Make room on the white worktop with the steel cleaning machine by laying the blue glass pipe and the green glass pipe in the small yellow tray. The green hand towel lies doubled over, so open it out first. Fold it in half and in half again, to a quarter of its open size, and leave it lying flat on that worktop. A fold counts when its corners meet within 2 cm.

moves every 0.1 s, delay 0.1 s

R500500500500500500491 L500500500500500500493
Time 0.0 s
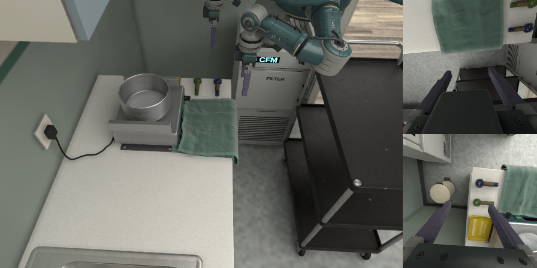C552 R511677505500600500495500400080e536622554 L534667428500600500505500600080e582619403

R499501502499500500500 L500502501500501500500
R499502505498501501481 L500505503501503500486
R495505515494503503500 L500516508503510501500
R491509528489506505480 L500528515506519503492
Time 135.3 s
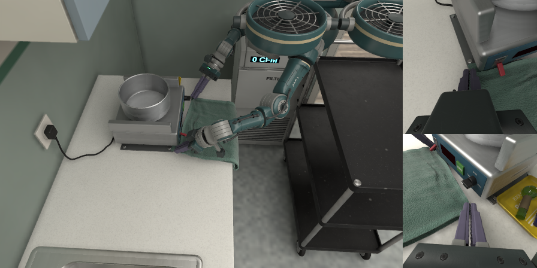C552 R490721468445560442427500568003e548688553 L475722401436574521531500595002e561681418

L498500500
hold
L499500500
hold
hold
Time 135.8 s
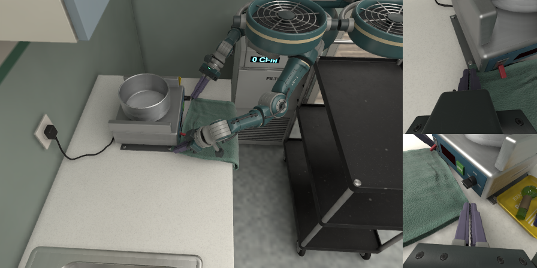C552 R490721468445560442427500568003e548688553 L474722401436574521531500595002e560680419

hold
R500500500
L499500500
R500500499 L497500500
R499500499 L495499500
R499500499 L494499500500500501500
L494499500
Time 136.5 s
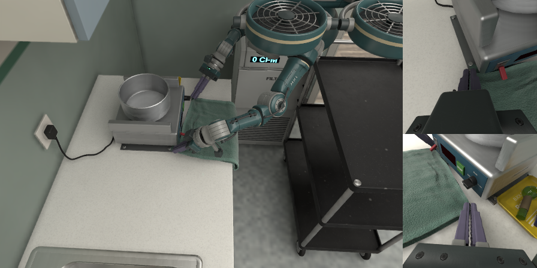C552 R490721468445560442427500568003e548687552 L474721401436574521531500595002e558679419

L494499500500500502500
L494498500501500502500
L496499500501500502500
L497499500
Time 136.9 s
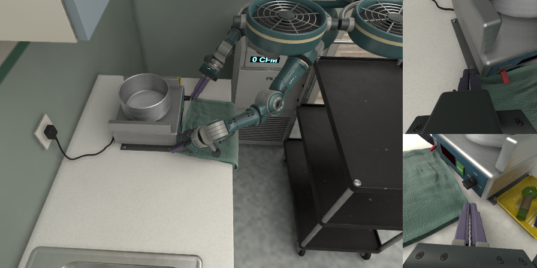C552 R490721468445560442427500568003e547687552 L472721401435573521531500595003e556678420

hold
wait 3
R499500499 L499499499
L499498499
L499497499
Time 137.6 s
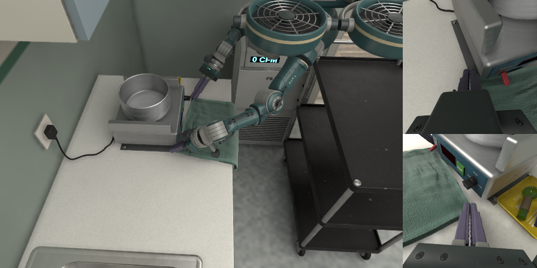C552 R490721468445560442427500568003e547687552 L471721401434572522531500595003e556678420

L500496499
L500497499
L501498500
R500500500 L500499500
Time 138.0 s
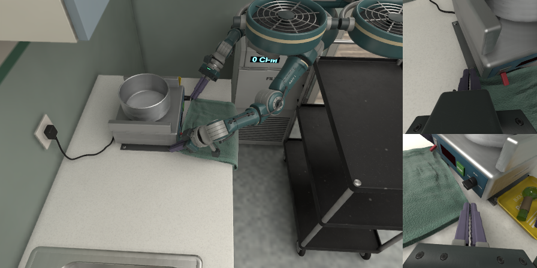C552 R489721467445560442427500568003e547687552 L471720401434572522531500595002e556678420

hold
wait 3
L499499500500500501500
R499500499 L497500500500500502500
R498500498 L496500500
